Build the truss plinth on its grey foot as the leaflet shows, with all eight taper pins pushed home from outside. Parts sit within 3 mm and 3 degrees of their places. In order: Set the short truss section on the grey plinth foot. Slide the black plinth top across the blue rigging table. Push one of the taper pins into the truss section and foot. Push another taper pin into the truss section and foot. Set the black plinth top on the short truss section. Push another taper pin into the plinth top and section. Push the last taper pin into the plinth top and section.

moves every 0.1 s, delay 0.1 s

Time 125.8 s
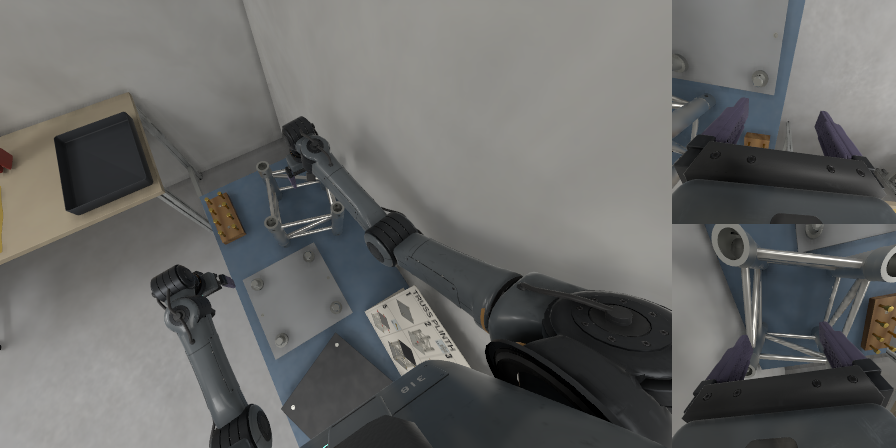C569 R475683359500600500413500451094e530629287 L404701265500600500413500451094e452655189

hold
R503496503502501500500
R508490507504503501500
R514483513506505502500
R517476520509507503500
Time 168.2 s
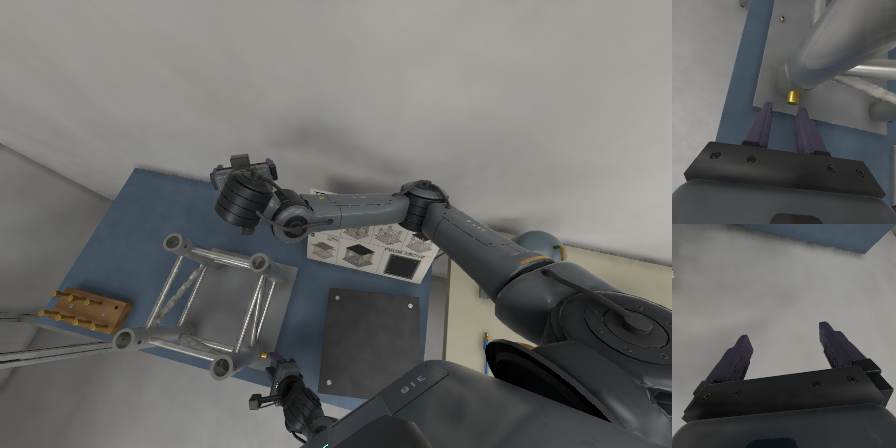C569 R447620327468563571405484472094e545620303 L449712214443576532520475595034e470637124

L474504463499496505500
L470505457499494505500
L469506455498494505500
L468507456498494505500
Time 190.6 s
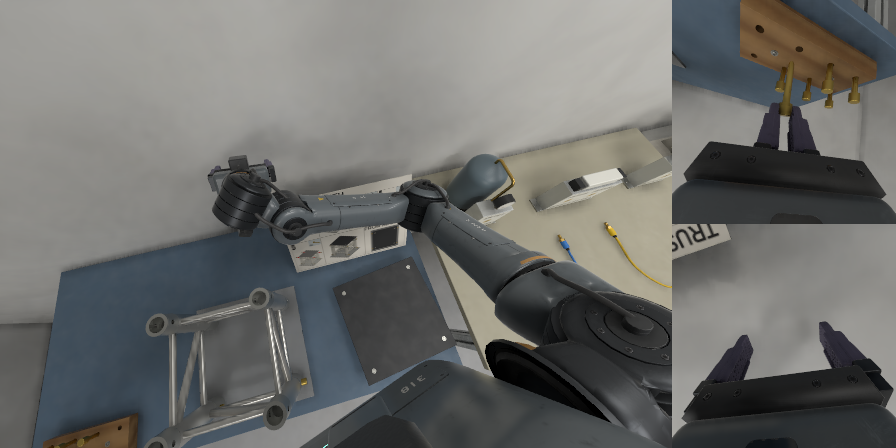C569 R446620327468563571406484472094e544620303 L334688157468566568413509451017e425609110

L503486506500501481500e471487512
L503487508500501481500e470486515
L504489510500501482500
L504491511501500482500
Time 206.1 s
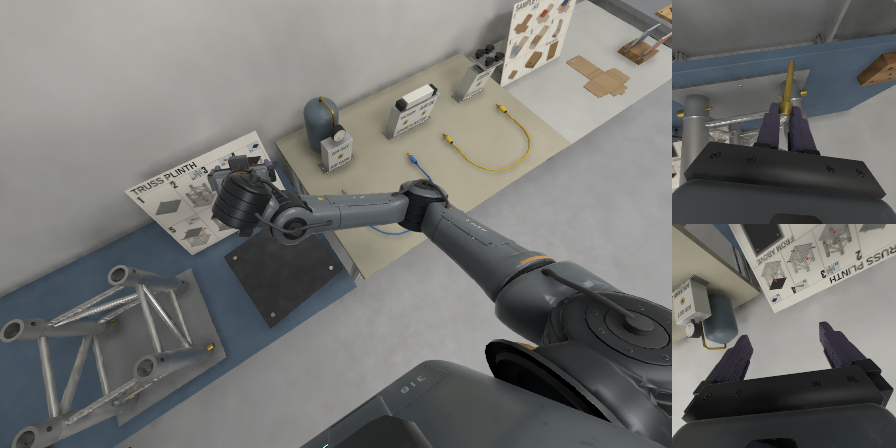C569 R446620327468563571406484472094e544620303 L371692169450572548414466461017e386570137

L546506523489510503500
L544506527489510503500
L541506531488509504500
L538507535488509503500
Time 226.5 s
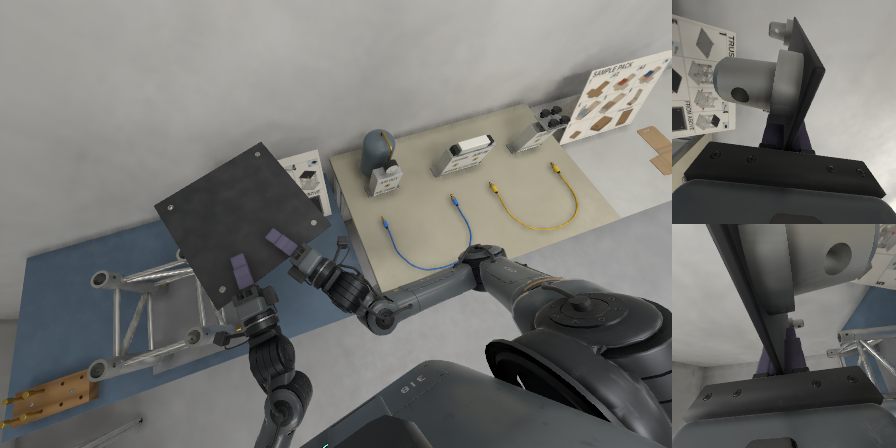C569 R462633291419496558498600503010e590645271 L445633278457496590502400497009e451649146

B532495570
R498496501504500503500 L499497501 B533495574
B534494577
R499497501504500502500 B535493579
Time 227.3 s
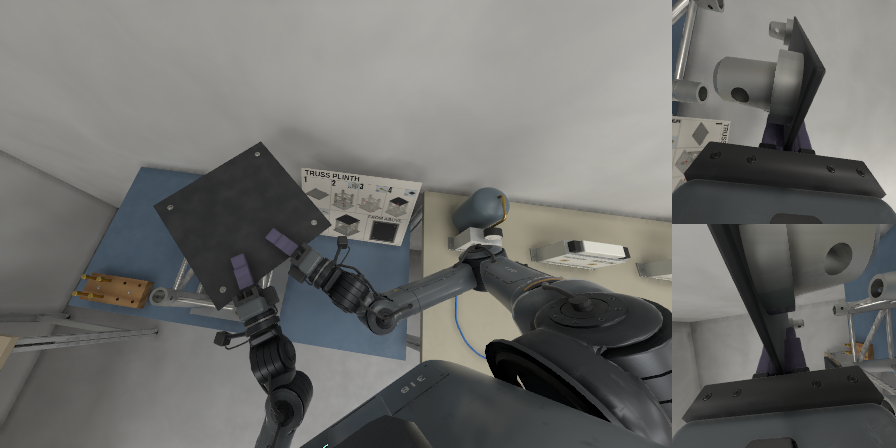C569 R462633291419495558497600504010e591645270 L446633278457496590503400497009e451649146

R499497501 B536494579
B535494578
B533494575
R499497500505500502500 B531494571
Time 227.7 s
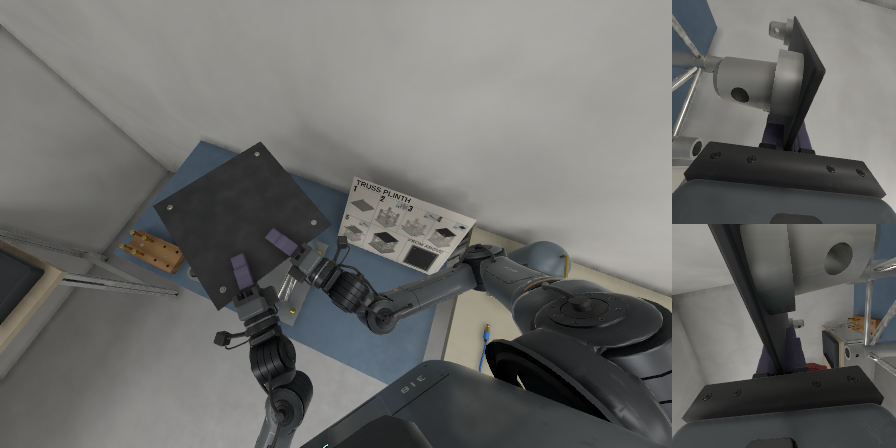C569 R462633291419495558497600504010e591645270 L445633278457496590503400497009e451649146

B530494568
B529495564
B526495559
B523495553
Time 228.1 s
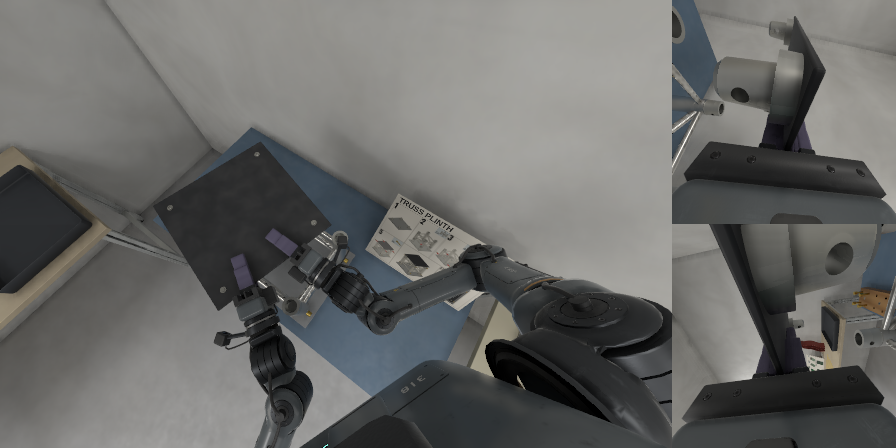C569 R462633291419495558497600505010e590645271 L446633278457496590503400496009e451649146

B521496547
R500497501504500501500 B518496541
B515497534
B512497527
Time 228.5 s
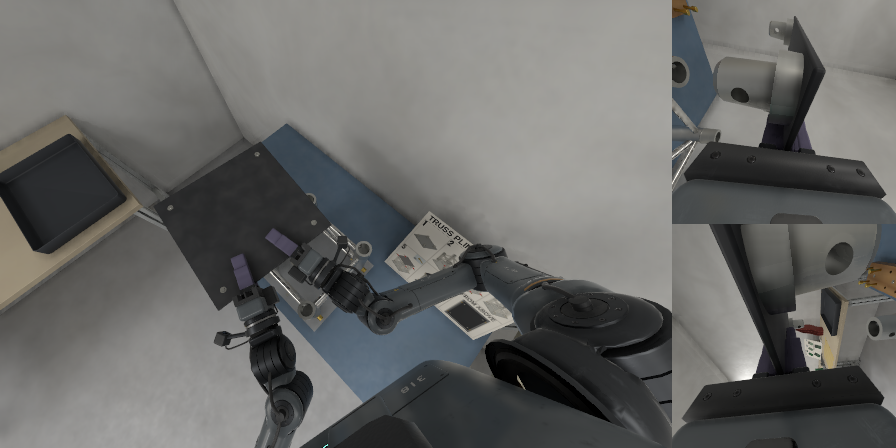C569 R462633291419495558498600505010e589645272 L445633278457496590503400497009e452649146

B509498520
B506499513
B503499506
hold
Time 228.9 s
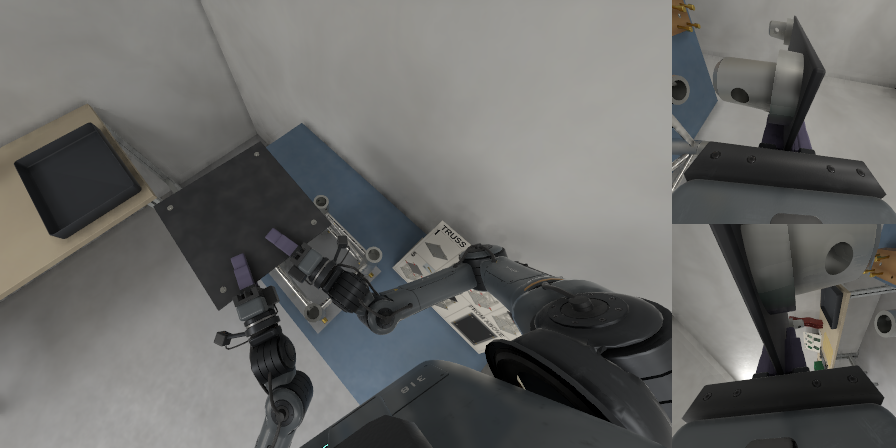C569 R462633291419496558498600505010e588645274 L446633278457496590503400497009e452649146

hold
hold
hold
R499497501505500501500
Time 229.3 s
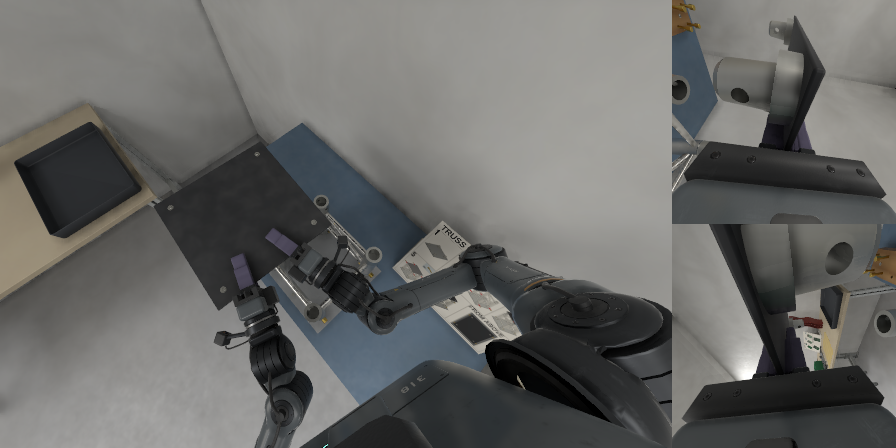C569 R462633291419496558498600505010e588645274 L446633278457496590503400497009e452649146

hold
hold
R499498501504500500500 L499498501501500501500 B498499498
B488494488
B474486474
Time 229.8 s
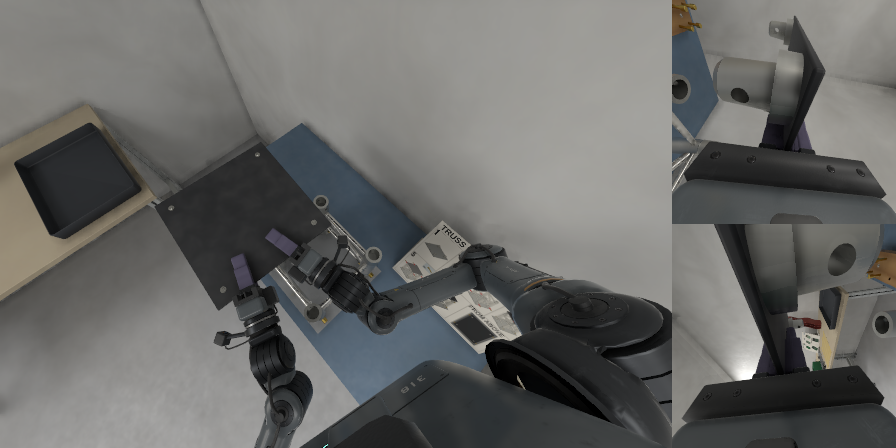C569 R461633291419497558500600505010e587645275 L445633278457497590502400498009e452649146

B462480462
L504499499501500501500 B456477455
B457478456
B464482463
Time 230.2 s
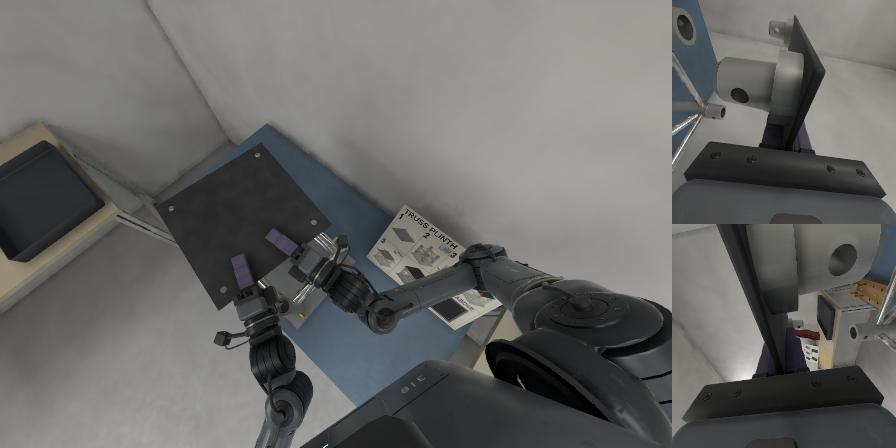C569 R462633291419497558500600505010e584645277 L446634278457498590501400498009e451649146

B476488475
B491495490
hold
hold
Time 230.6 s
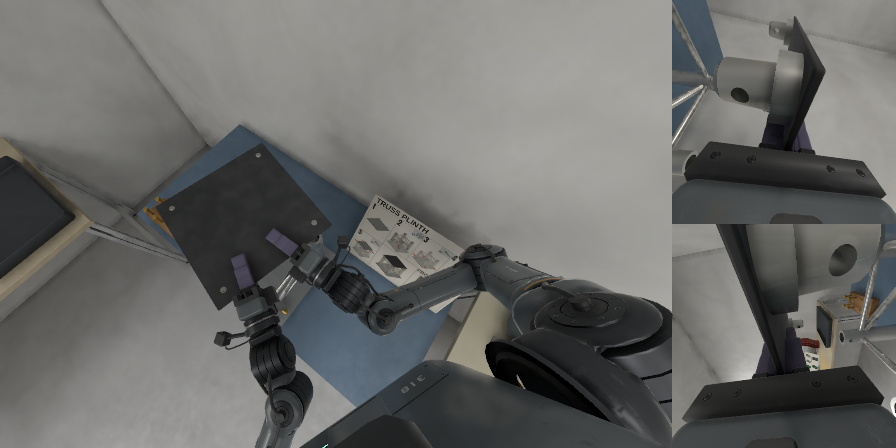C569 R462634291419497558500600505010e588645274 L446634278457498590501400498009e452649146

R497498497504500500500 L497499497501500501500 B499499499
R497501491504499500500 L498501491500499500500
R495504489504497501500 L497504487501496502500
R493507493505495502500 L495507490502494502500
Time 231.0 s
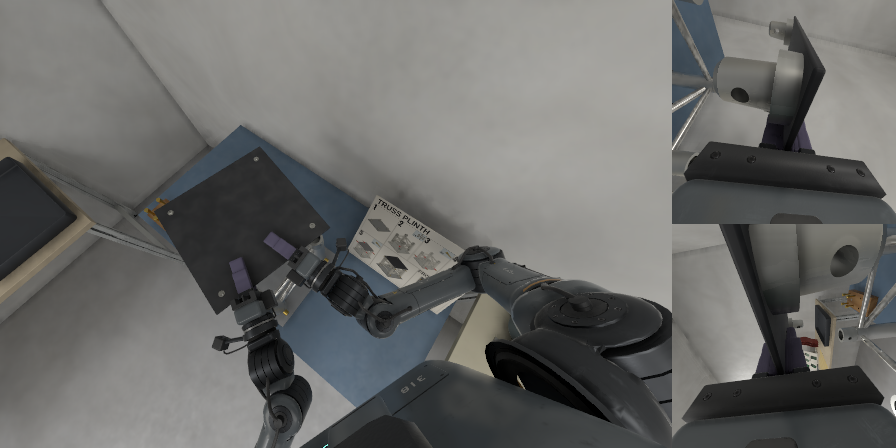C569 R461634288418499557501600504010e587645274 L445634275456499590501400499009e452648144

R496512500505494502500 L500513496502494502500
R501519504504493501500 L505519500501493501500
R504525507504492501500 L508525503501492501500
R503527508504492501500 L508527504501492502500
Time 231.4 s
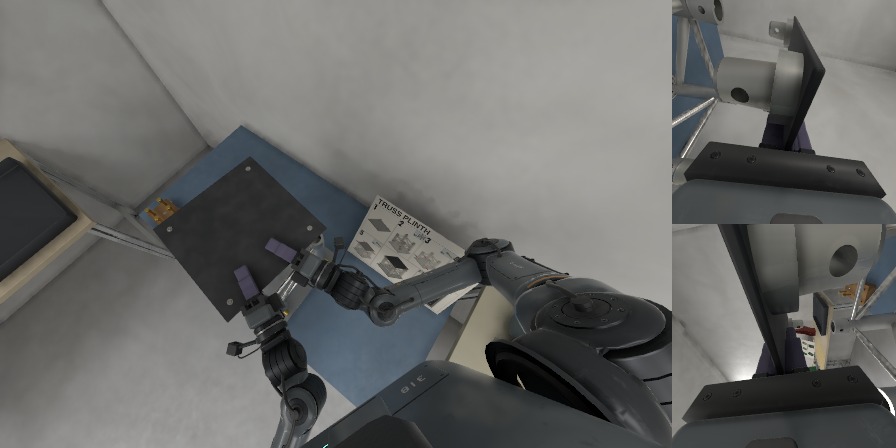C569 R460642288412498547500600505010e591642277 L445642273446498584501400498009e459649143

R502526507504493501500 L506526503501493502500
R501523505503494501500 L505523503501494502500
R500519504 L502519502
R500514502504499502500 L500514502501499502500
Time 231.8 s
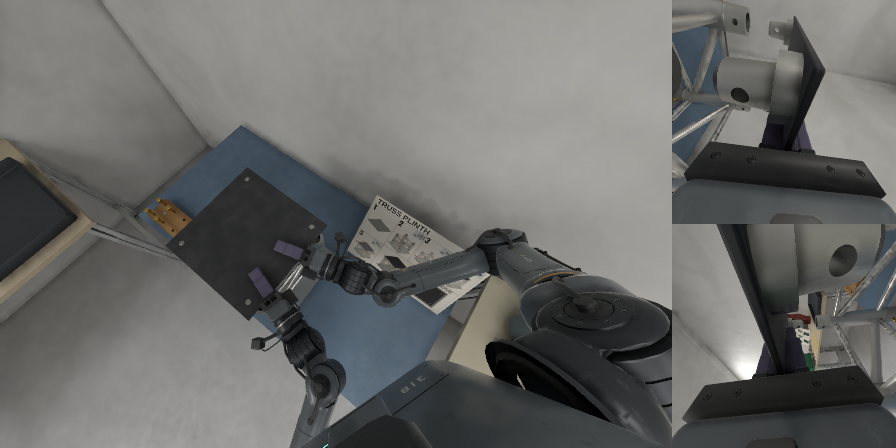C569 R461655290407498537500600505010e596638282 L448655274437498577501400498009e470650148

R499509501504500502500e497502500 L498508501
R499504501 L499504501501500502500
R499501502 L499501502
L499499501
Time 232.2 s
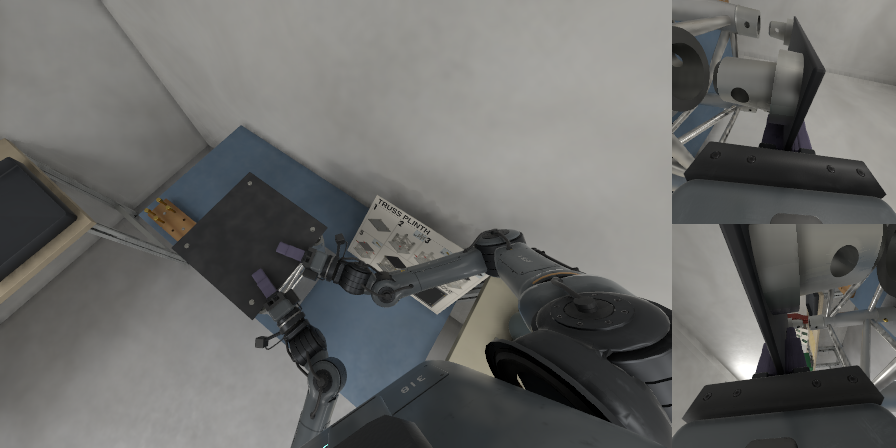C569 R461659290407499537500600505010e595638282 L448659274437498577501400499009e471650149

R499498501 L499498501
hold
hold
hold
R499502500504500502500 L499503500
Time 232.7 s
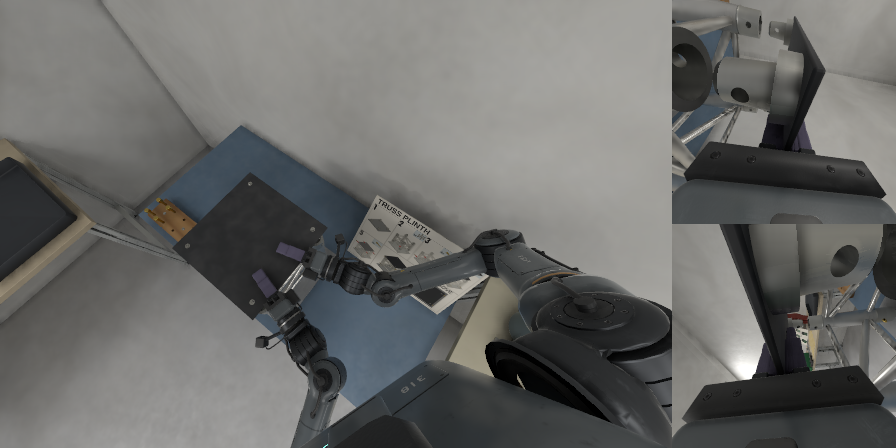C569 R461660290407499537500600505010e595638281 L448660274437498577501400499009e471650149

R499508500 L500508499
R500511500 L500511500
R500511501 L500512501501500502500
R499512502 L499513501
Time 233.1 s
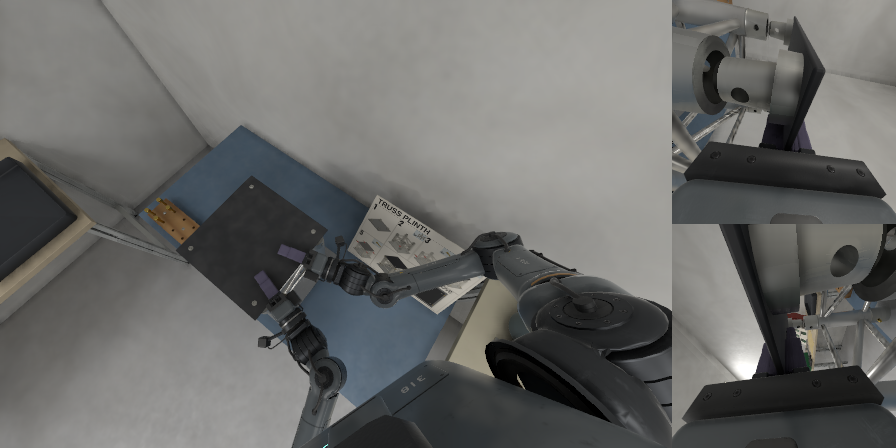C569 R461664290407498536500600505010e594639280 L449664273437498577501400498009e472650150

R498512501 L498512501
R499511501 L499512501
R500510501 L500511501
R500509501 L500509501
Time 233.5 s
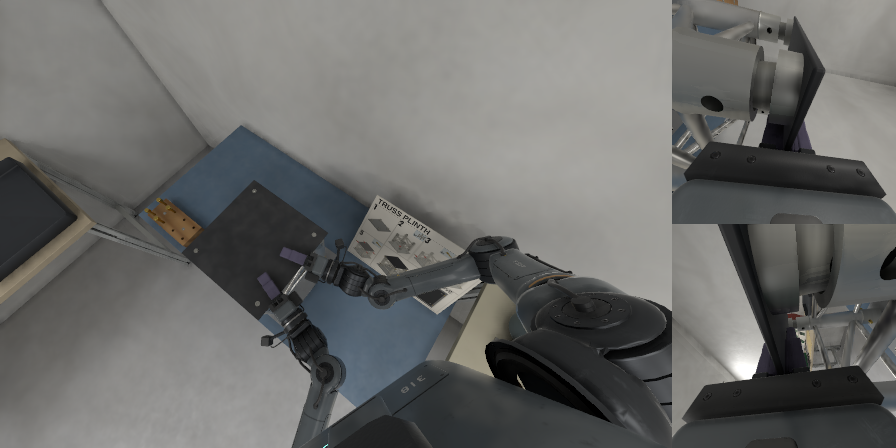C569 R461671290407499536501600505010e593641278 L448671273437498577501400498009e472651151

R499506501 L499506501
R498502502 L498502501
hold
R499500501 L499501501
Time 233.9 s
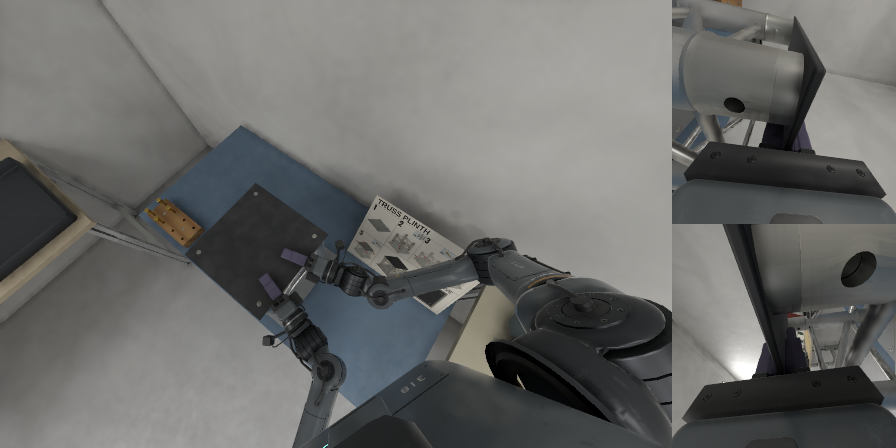C569 R461673290407499536501600505011e592642277 L448674273436500577500400500009e473651151

hold
R499501501500500502523 L499502501502500501525
R499502501499500502500
R499501501500501502500
R499501501500501502500
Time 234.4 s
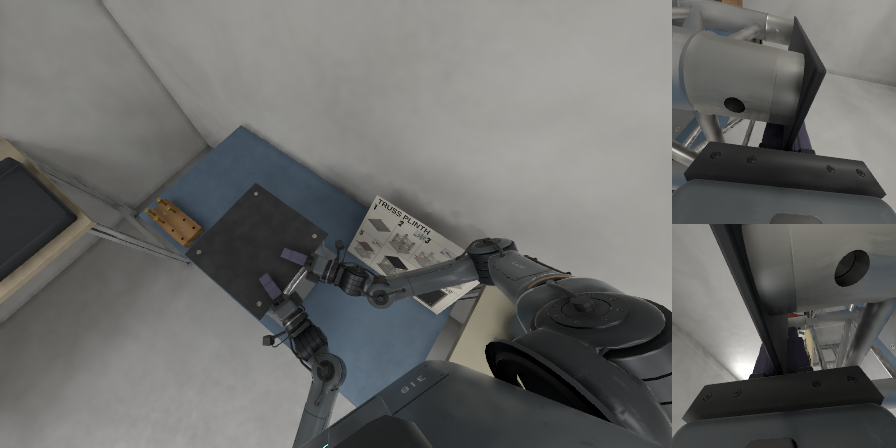C569 R461674290407499536500600502022e593642277 L449674274436500577500400500016e473651151

R501502499499500501500 L500501500
hold
R501501500499500500500
hold
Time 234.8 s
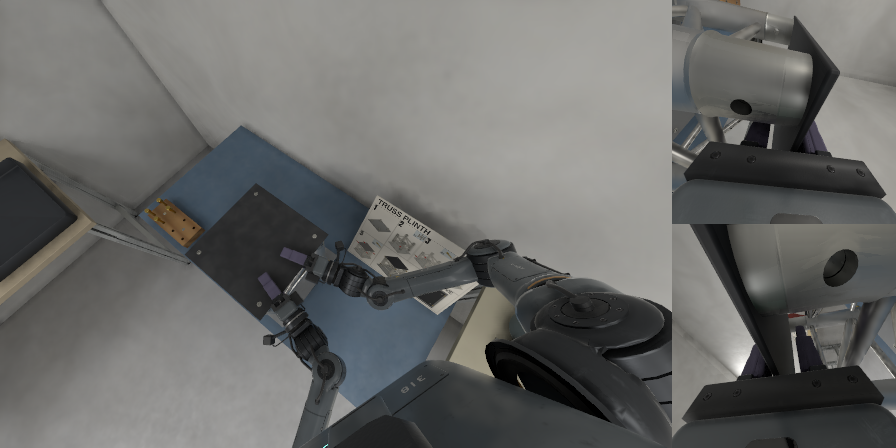C569 R461674290407499537499600501034e592642276 L448674274436498577501400498034e473651152

R501500499 L500500498
R508500497 L505500493
R516500494 L512500486
R526500489 L520500477
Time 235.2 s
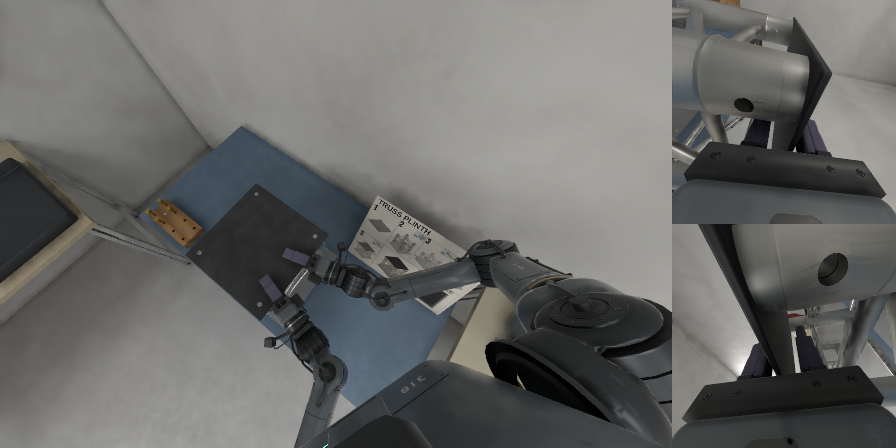C569 R463674289407499537499600500034e594642276 L450674272436498577501400498034e474651151

R534500486e525490498 L525501470
R541500483499501500500e529487496 L528501464500501499500
R544499482498502500500e532486492 L530501462501501497500
R544498479495505499500e531487488 L530501463502501494500
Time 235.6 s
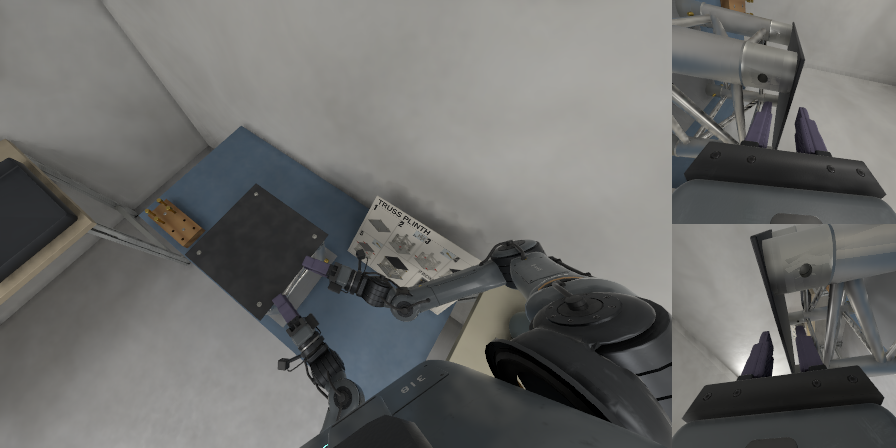C569 R479674283407500538499600499034e604638275 L461675257437499578500400498034e477646141

R543496476492508497500 L530501468504502492500
R542496475490509496500 L529500477504502492500
R541497476489510496500 L527499485503501494500
R541497477489510496500 L521498492502501496500
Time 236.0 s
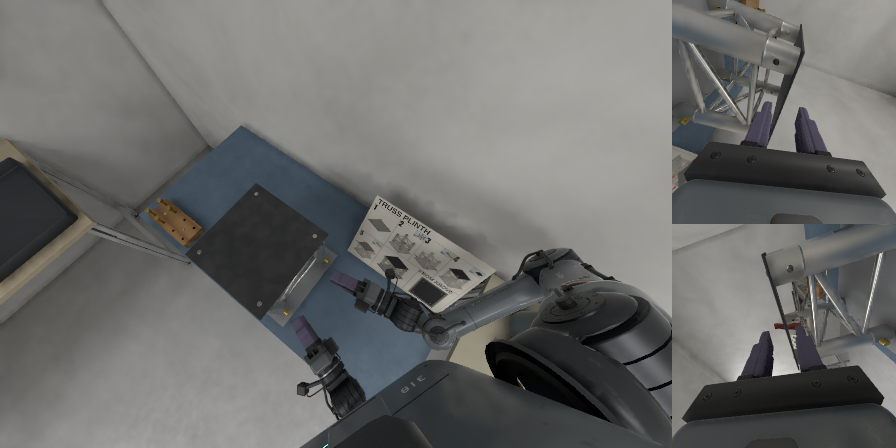C569 R499673272413510547503599485034e618632268 L474675245439502579488401493034e482639131

R539499478490510496500 L513498495501501498500
R532500482491508497500 L507499497
R525500485493507497500
R519500490495505498500
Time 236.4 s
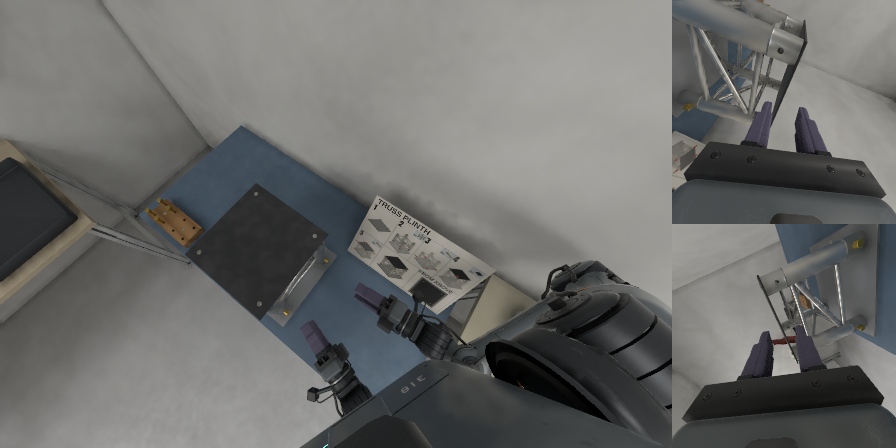C569 R515672263421523556506595470034e627627260 L480674243440503580485401492034e485637130

R512500493497503499500
R506500497
R502500499499501500500
hold
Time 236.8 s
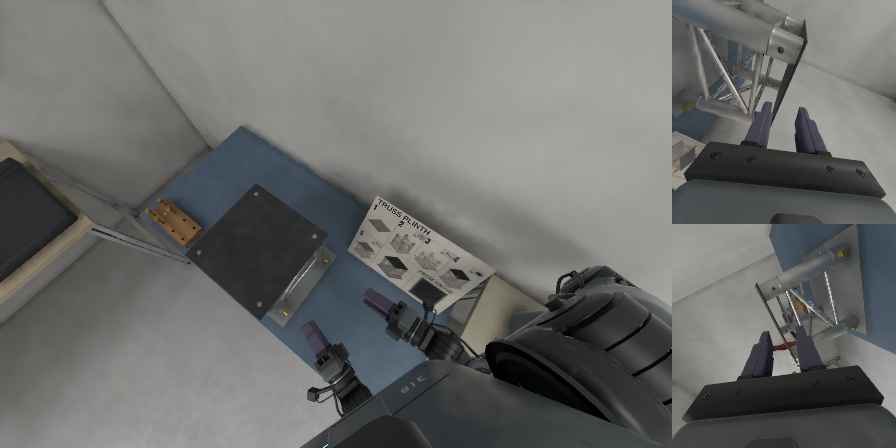C569 R520672261423527559507594466034e630626257 L480674243440503580485401492034e486637130

R499500500500500500500
B500501499
B500504493
B501509482
B502515470
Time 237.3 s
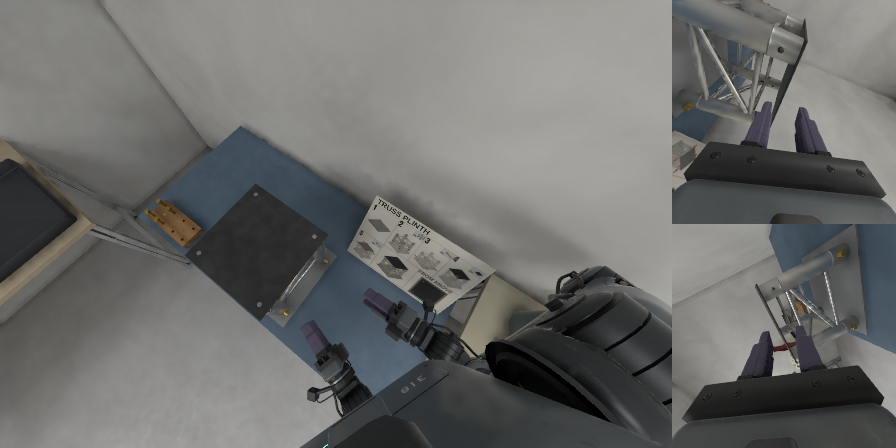C569 R520672261424527559507594466034e630626256 L480674243440502580485401492034e485637130

B503522458
B504527448
B505531439
L499500500500500499500 B506534432
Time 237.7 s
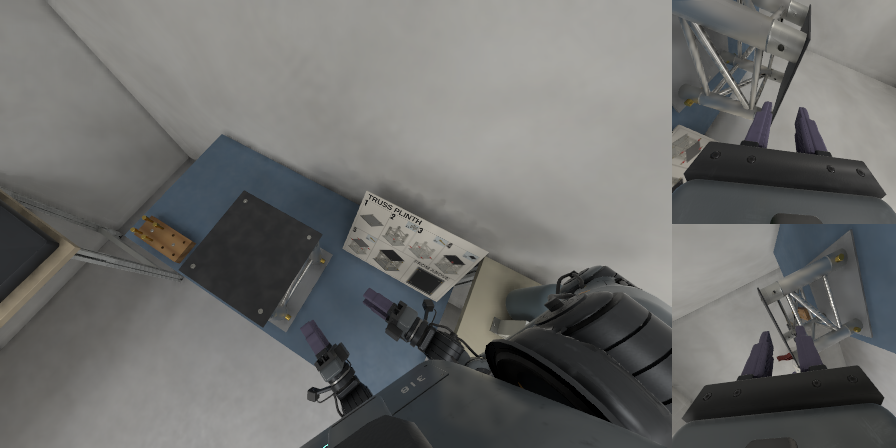C569 R520672261423527558507594466034e630626257 L480674243440503580485401492034e486637130

B506536428
B506537427
B506537427
L500500501 B506536429
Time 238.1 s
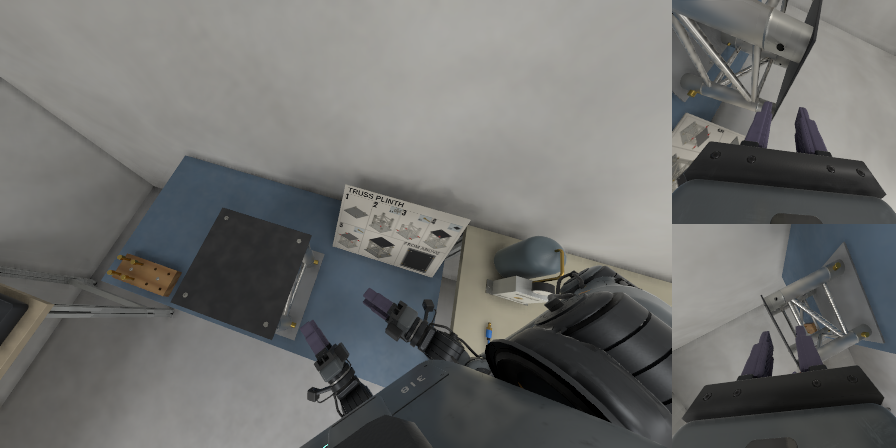C569 R519672260423527558507594466034e630626257 L480674243440503580485401492034e486637130

B506534434
B505530441
B504525450
B503520460
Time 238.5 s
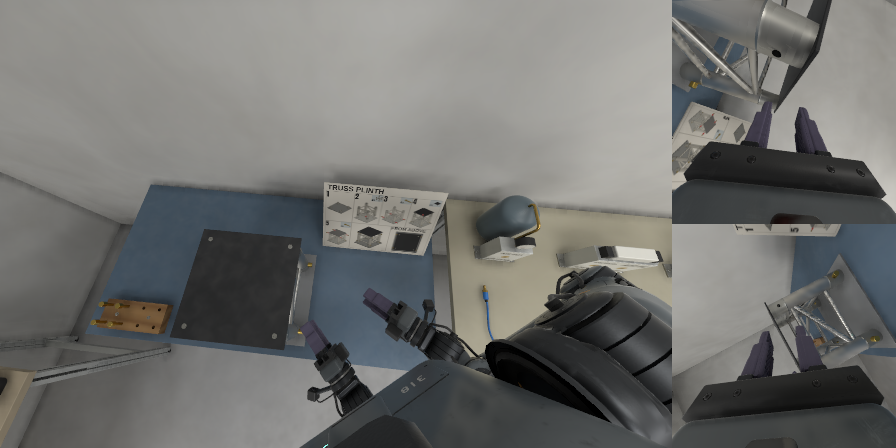C569 R519672260423527559506594466034e630626257 L480674243440503580485401492034e486637130

B502514471
B501508483
hold
hold
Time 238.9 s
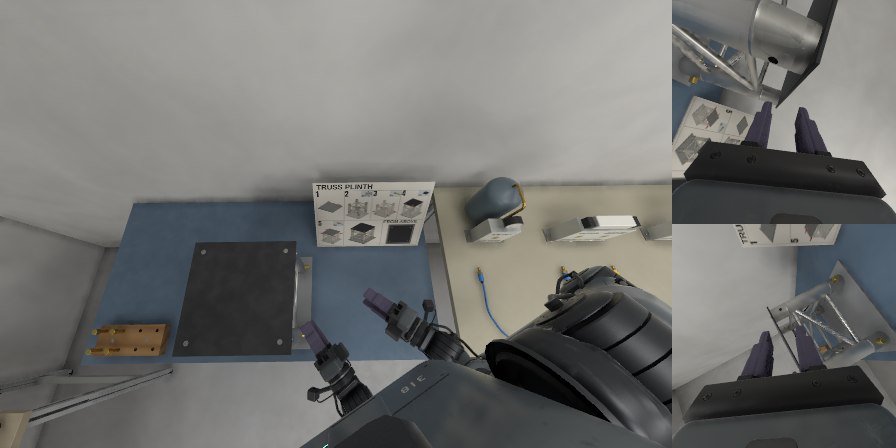C569 R519672260424527559506594466034e630626257 L480674243440503580485401492034e486637130

hold
hold
hold
R500501500 L500501500
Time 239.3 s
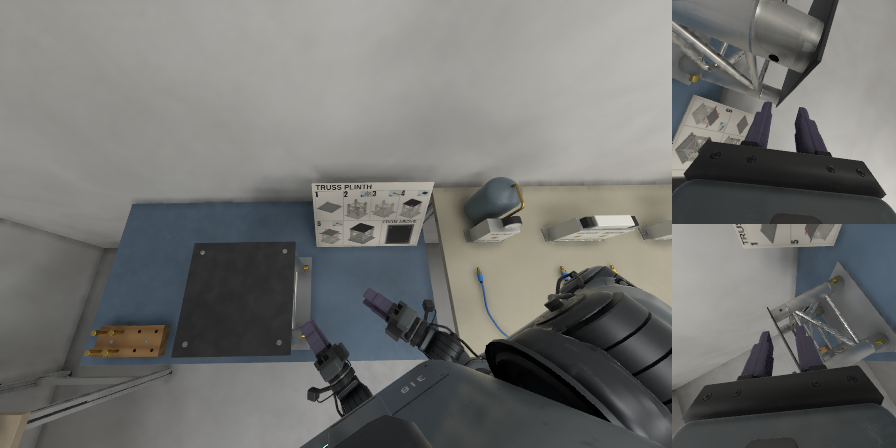C569 R519672261424527559506594466034e630626256 L480674243440503580485402492034e486637130

R500507500e500507500 L500507500e500507500
R500515500e500515500 L500515500e500516500
R500521500e500521500 L500521500e500521500
R500525500e499522499 L500525500e501522501
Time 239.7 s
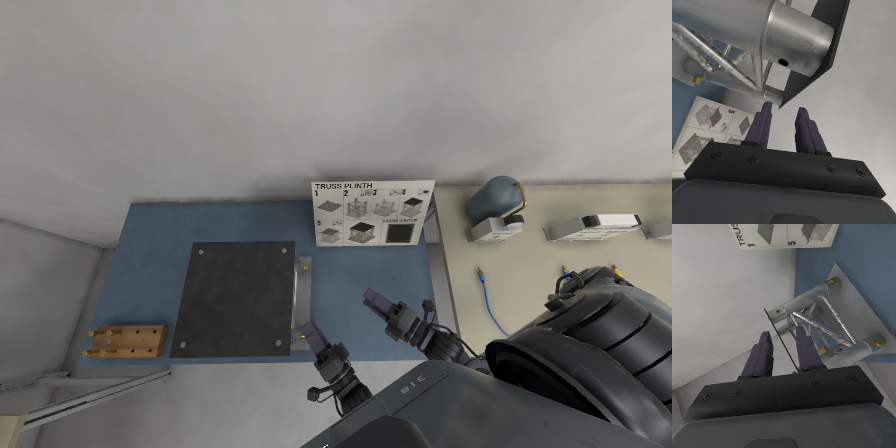C569 R519673260424527559507594466034e629626256 L480675243440503580485402492034e486637130

R500525500e499522499 L500525500e501521502
R500521500e500520500 L500521500e500520500
R500519500e500520501 L500518500e500520499
R500515500e501519501 L500515500e499520498
